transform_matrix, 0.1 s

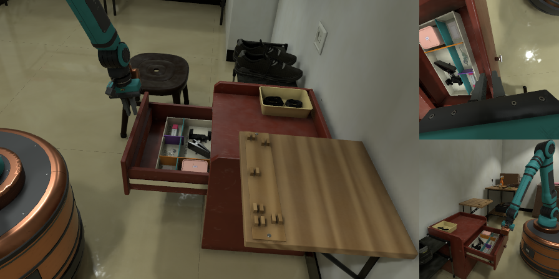R 430 381 480, 19 -1 -98, -98 0 -19, 14. Base. Camera 691 -646 1209, 3 78 -63, 100 3 8
matrix: -0.004 -0.981 0.194 0.430 -1.000 0.003 -0.009 0.381 0.008 -0.194 -0.981 0.480; gripper: 0.014
base: 0.000 0.000 0.000

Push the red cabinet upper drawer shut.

matrix: -0.005 -0.971 0.239 0.401 -1.000 0.005 -0.002 0.381 0.000 -0.239 -0.971 0.449; gripper: 0.009
